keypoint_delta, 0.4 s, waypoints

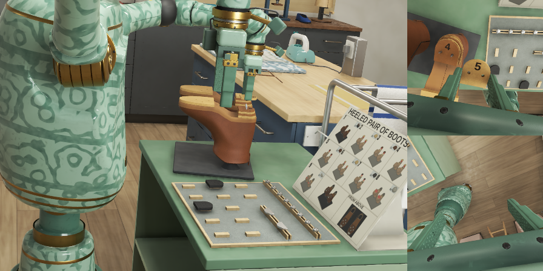R 62 270 1214, 0 100 0, 8 0 -100, 110. L 173 434 1960, -1 100 -1, 8 0 -100, 46. Base. Camera 702, 3 28 96, 99 -10 0

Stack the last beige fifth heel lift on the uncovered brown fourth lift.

R500500500 L501516562498501510505500491 B500500500
